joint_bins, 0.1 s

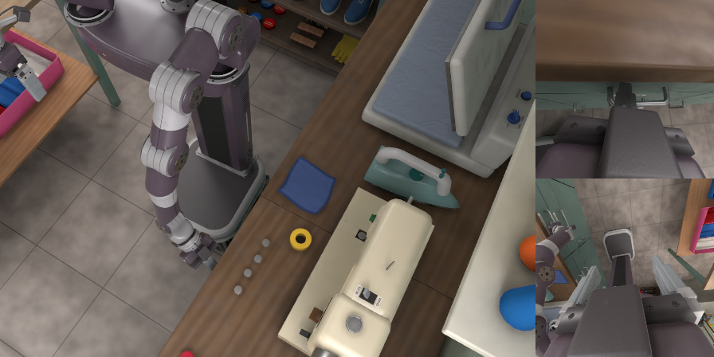R joints -12 9 -9 126 0 53 12, 355 -132 1297, 0 0 -100, 0 -100 0, 94. L joints -1 99 34 39 84 -48 -9, 425 345 772, 18 73 -65, 97 -23 2, 0. Torso joints 916. Camera 646 612 2099, -38 -19 -91, -46 89 0

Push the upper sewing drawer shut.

129 128 128 128 128 128 127 255 124 123 131 132 130 127 131 0 128
